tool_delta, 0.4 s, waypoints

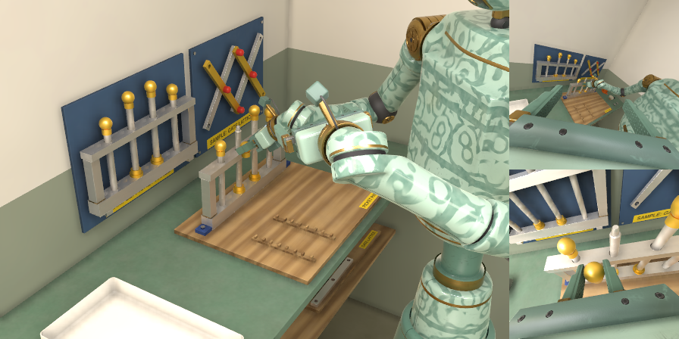R -30 818 1575, -69 62 37, 47 0 88, 32. L 97 436 932, -20 19 96, 95 -20 24, 110. Base. Camera 1057, 0 49 87, 100 0 0

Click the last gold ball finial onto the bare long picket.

R578534479498501503490 L500500500500500500500 B500500500
